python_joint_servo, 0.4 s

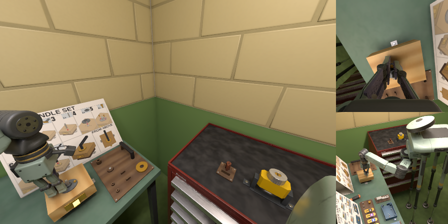R joints -77 112 73 110 63 97 56, 633 120 89, 0 0 -100, 100 -6 0, 8. Torso joints 619. Base. Camera 232 -52 476, 75 -51 -42, -57 -82 0
arm.servo_j([-1.341, 1.952, 1.281, 1.916, 1.108, 1.696, 0.974])
arm.gripper.move(0.008)
torso.move(0.619)
base.move(0.000, 0.000, 0.000)

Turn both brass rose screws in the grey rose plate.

arm.servo_j([-1.309, 1.890, 1.243, 1.907, 1.153, 1.760, 1.346])
arm.gripper.move(0.000)
